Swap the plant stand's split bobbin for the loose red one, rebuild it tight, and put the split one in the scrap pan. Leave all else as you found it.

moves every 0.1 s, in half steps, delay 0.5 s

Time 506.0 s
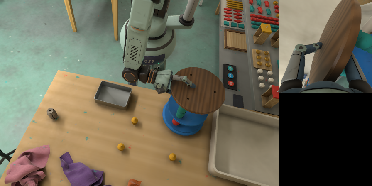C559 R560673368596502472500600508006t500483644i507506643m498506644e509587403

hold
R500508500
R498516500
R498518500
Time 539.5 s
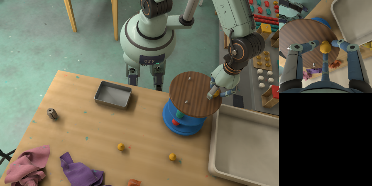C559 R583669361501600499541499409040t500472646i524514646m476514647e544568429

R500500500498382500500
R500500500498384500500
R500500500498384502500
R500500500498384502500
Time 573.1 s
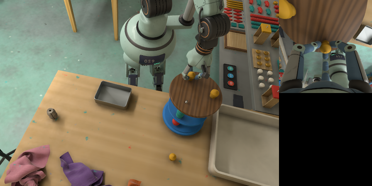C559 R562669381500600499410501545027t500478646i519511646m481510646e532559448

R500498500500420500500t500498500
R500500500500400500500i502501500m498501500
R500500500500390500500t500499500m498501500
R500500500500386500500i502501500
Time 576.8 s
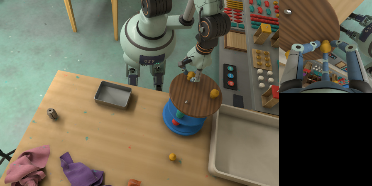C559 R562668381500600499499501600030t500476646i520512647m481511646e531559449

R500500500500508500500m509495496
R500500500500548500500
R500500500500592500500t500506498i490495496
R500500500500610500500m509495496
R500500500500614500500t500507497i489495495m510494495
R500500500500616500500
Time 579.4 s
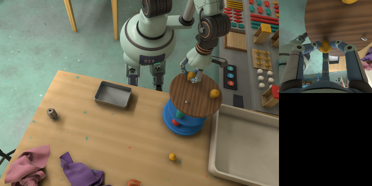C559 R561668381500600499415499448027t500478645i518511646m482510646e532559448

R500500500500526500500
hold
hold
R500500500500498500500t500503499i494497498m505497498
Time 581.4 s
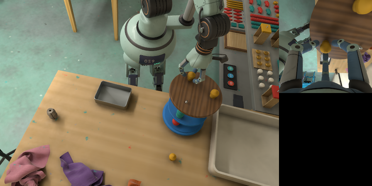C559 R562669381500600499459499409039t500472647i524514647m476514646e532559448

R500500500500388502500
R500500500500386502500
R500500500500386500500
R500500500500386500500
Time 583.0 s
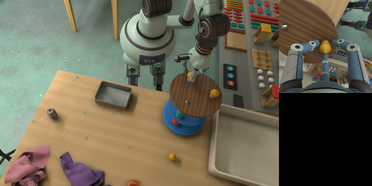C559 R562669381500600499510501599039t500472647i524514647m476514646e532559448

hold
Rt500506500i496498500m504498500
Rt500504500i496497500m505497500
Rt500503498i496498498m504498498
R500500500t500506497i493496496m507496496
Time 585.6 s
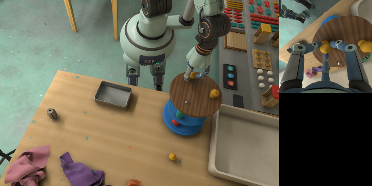C559 R561669381500600499505499400027t500479646i519511646m482511646e532559448

R500500500500616500500
R500498500498616500500
R500498500498616500500
R500500500500608500500
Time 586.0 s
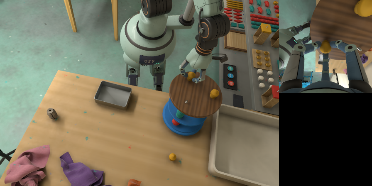C559 R562669381500600499427500431027t500479646i519511646m482511646e532559448

R500498500500568500500
hold
R500500500500504500500
hold
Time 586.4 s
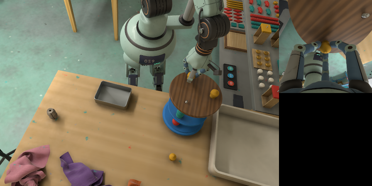C559 R562669381500600499401500512027t500479646i519511646m481511646e532559448

R500498500t500506498i494495497m506495497
R500498500500498500500t500502499i498498499m502498499
R500498500500496500500t500499500i501501500m499501500
R500498500500492500500t500497500i503502500m497502500
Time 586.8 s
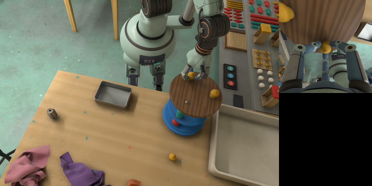C559 R562669381500600499414501551027t500479646i519511646m481511646e532559448

R500498500500482500500t500496500i503502500m497502500
R500500500500450500500
R500500500500418500500t500497500i502501500m498501500
R500500500500398500500m498501500
R500500500500390500500
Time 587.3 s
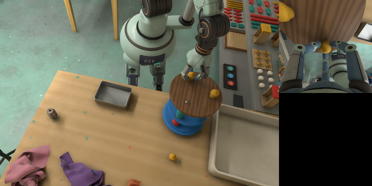C559 R562669381500600499413501549030t500477647i520512646m480511646e532559448

R500500500500384500500
R500500500500384500500
R500500500500386500500
R500500500500384500500i501500500
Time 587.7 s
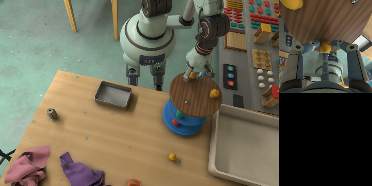C559 R562669381500600499400500506037t500473647i523513646m477513646e532559448

R500500500500386502500
R500500500500384502500
R500500500500386500500
R500500500500384500500
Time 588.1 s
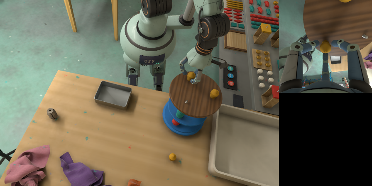C559 R562669381500600499431500427039t500472647i523514646m476514646e532559448

R500500500500384500500
R500500500500384500500
R500500500500386500500
R500500500500386502500
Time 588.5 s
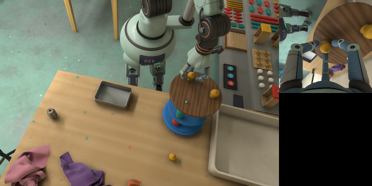C559 R562669381500600499511499401039t500472646i524514646m476514646e532559448

R500500500500384502500
R500500500500386500500
R500500500500384500500
R500500500500384502500
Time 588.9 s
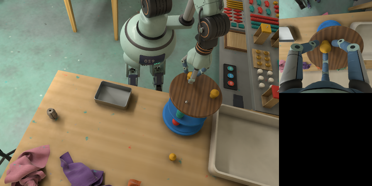C559 R562669381500600499577499436039t500472646i524514646m476514646e531559448

R500500500500386502500
R500500500500384500500
R500500500500386500500
R500500500500392500500
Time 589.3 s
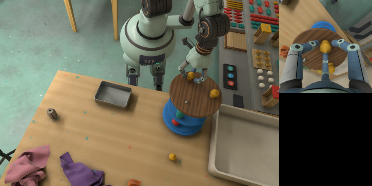C559 R562669381500600499596500528039t500472646i524514646m476514646e532559448

R500500500500434500500
R500500500500476500500
hold
hold
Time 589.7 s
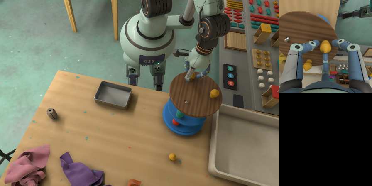C559 R562669381500600499540501592039t500472646i524514646m476514646e532559448

Rt500505500i497498500m503498500
hold
Rt500505500i497498500m503498500
Rt500504500i497498500m503498500
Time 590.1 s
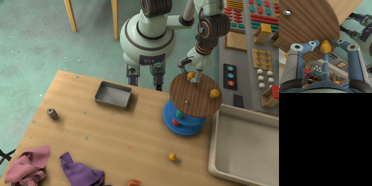C559 R562669381500600499500501600039t500472646i524514646m476514646e532559448

Rt500499500i497498501m503498501
Rt500499500i497498501m503498501
Rt500504499i497499499m503499499
Rt500508497i493497496m507497496
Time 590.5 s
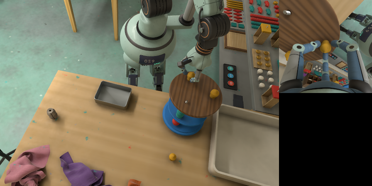C559 R562669381500600499501501600031t500477647i521512646m479512646e532559448

R500500500500508500500t500511496i490495494m510495494
R500500500500548500500t500509496
R500500500500592500500
R500498500500610500500t500508497
R500498500500614500500
R500500502500614500500
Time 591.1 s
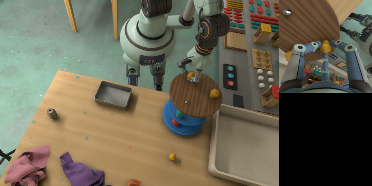C559 R562669381500600499503501600027t500479646i519511646m481511646e532559448

R500500502500616500500
R502498500500614498500
R502498500500616498500
R500500500500616500500i490497496m508494496
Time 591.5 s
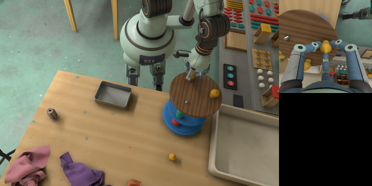C559 R562669381500600499571501570027t500479646i520510646m482511646e532559448

R502500500500614500500
R502498500500614498500
R502498500500616498500
R502500500500614500500
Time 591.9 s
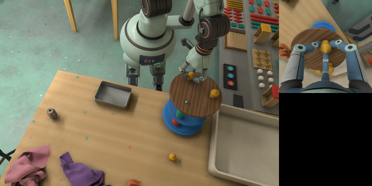C559 R561669381500600499599500489027t500479646i520510646m482511646e532559448

R502500500500614500500
R500500498500618500500
R500500498500618500500
R500500498498616500500
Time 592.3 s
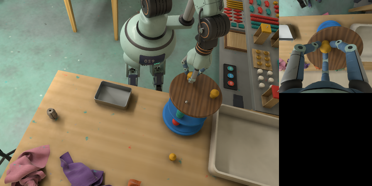C559 R561669381500600499556499417027t500479646i519511646m481511646e532559448

R500500498498616500500
R500500500500616500500t500509496m510496496
R500500498500616500500
R500500498498616500500
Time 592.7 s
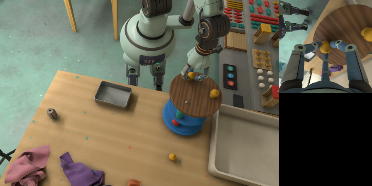C559 R562669381500600500473499404027t500479646i519511646m481511646e532559448

R500498500498614500500
R498500500500616500500
R498500500500608500500
R498498500500566500500
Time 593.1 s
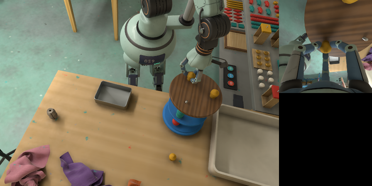C559 R562669381500600500409500459027t500480646i519511646m481511646e532559448

R498498500500522500500
hold
hold
Rt500506497i492497497m507496497
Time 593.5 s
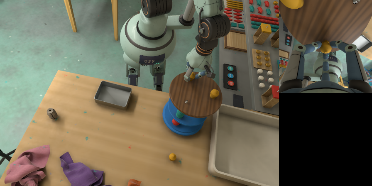C559 R562669381500600499409500542027t500480646i519511646m481512646e532559448

R500500500500496500500t500502499i497499499m502499499
R500500500500490500500t500499500i501501500m499501500
R498498500500480500500t500497500i503502500m497502500
R500500500500452500500t500496500i504502500m497502500
R500500502500420500500i503501500
R500500502500398500500t500497500i501500500
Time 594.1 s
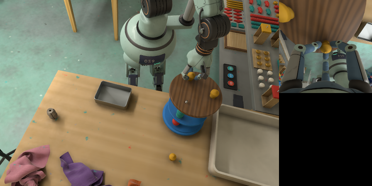C559 R562669381500600499414500550027t500479646i519511646m481512646e532559448

R500500500500390500500i501500500m499500500
R500500500500384500500t500498500m499500500
R500500500500384500500
R500500500500386500500
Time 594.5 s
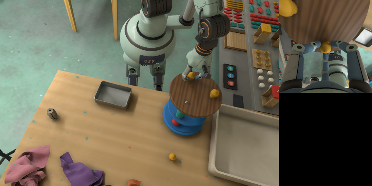C559 R562669381500600499403500524035t500476646i522513646m478513646e532559448

R500500500500386500500
R500500500500384500500i501500501m499500501
R500500500500384500500
R500500500500386500500m499500500
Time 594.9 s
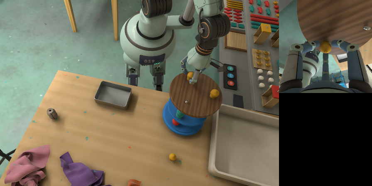C559 R562669381500600499417499444038t500473646i523513646m477514646e532559448

R500500500500384500500
R500500500500386502500
R500500500500386502500
R500500500500384500500
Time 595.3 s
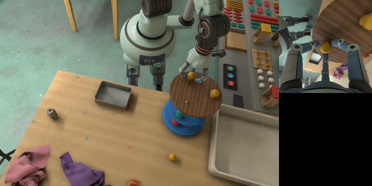C559 R562669381500600499489499401039t500473646i524514647m476514647e532559448

R500500500502382500500
R500500500500386500500
R500500498500384500500
R500500500500386500500
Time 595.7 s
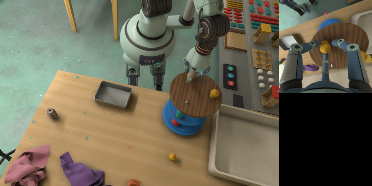C559 R562669381500600499569499427040t500473646i525514647m476514646e532559448

R500500500500388500500
R500500500500386500500
R500500500500384502500
R500500500500386500500
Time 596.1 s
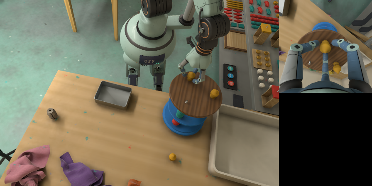C559 R562669381500600499600500508040t500473646i525514647m476514646e532559448

R500500500500392500500
R500500500498434500500
R500500500498476500500
R500500500500496500500
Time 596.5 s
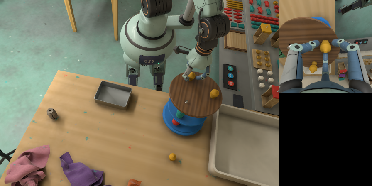C559 R562669381500600499559500580040t500473646i525514647m476514646e532559448

hold
Rt500504500i495498499m504498500
hold
Ri495498500
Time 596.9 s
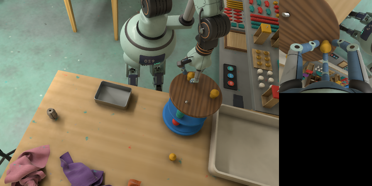C559 R562669381500600499501501600040t500473646i525514647m476514646e532559448

Rt500504500i496498500m504498500
Rt500501500i499499500m502499500
Rt500502499i496498498m504498498
R500500500500508500500t500503498i494496497m505497497
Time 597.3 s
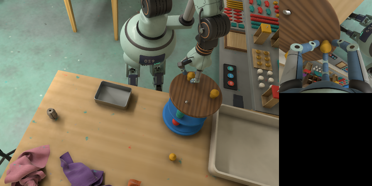C559 R562669381500600499500501600036t500475646i523513647m477513646e532559448

R500500500500544500500t500504498i493496496m506497497
R500500500500584500500i493496497
R500500500500602500500i493498497m505496498
R500500500500602500500t500505498i492497497m506495497
R500500500500604500500i491497496m507494497
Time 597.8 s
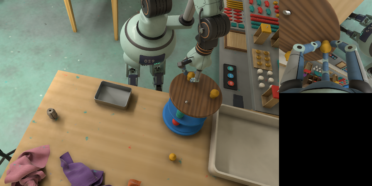C559 R562669381500600499501501600029t500477646i520511646m481511646e532559448

R500500500500606500500t500506498i490496496m508494496
R500498500500604500500
R500498500500604500500
R500500500500604500500i490497496
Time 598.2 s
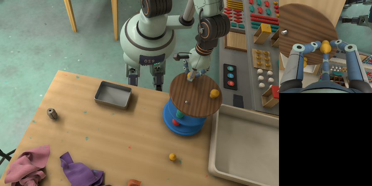C559 R562669381500600499559501581028t500478645i519510646m481511646e532559448

R500500500500604498500
R500498500500604498500
R500500500500604500500
R500500500500604500500
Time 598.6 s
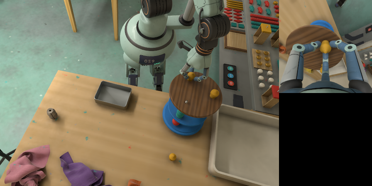C559 R562669381500600499597501524027t500478645i519510646m481511646e532559448

R500498500500604500500
R500500500500606500500
R500500500500606500500
R500500500500608500500
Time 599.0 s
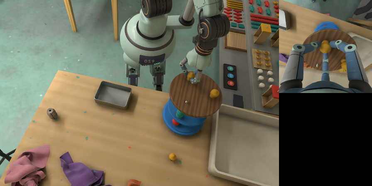C559 R562669381500600499580499439027t500478645i519510646m481511646e532559448

R500500500500600500500
R500500500498560500500
hold
R500498500500502500500t500504499i494499498m504496498
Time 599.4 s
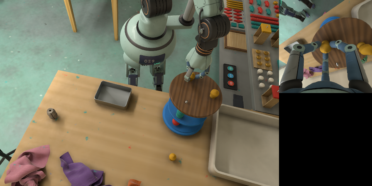C559 R562669381500600499514499401027t500478645i519510646m481511646e532559448

hold
hold
Rt500506498i493497497m507495497
R500500500t500510495i487493493m513491493
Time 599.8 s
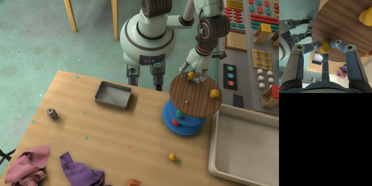C559 R562669381500600499457499410027t500478645i518511646m481511646e532559448

Rt500513494i484491492m517489491
R500502498
R500502498500504500500
R500502498500520500500
R500502498500536500500t500515493i482491490m519489489
R500502498500544500500t500517492i480489489m521487488
R500502498500546500500t500519491i478488487m524486486
